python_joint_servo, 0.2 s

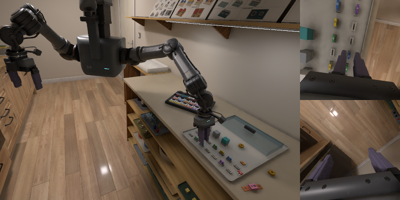R joints 136 5 -132 70 -75 54 145, 566 -113 279, 0 0 -100, 0 100 0, 94. L joints -51 125 5 62 -39 32 -43, 511 717 52, 20 14 -97, 56 -83 0, 22. Torso joints 600. Base. Camera 1123 503 572, -88 -9 -47, -13 99 5
right.servo_j([2.370, 0.091, -2.306, 1.226, -1.304, 0.951, 2.526])
right.gripper.move(0.094)
left.servo_j([-0.890, 2.186, 0.095, 1.079, -0.674, 0.554, -0.753])
left.gripper.move(0.022)
torso.move(0.600)
base.move(0.000, 0.000, 0.000)

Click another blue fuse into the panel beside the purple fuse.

left.servo_j([-0.912, 2.181, 0.105, 1.076, -0.666, 0.543, -0.733])
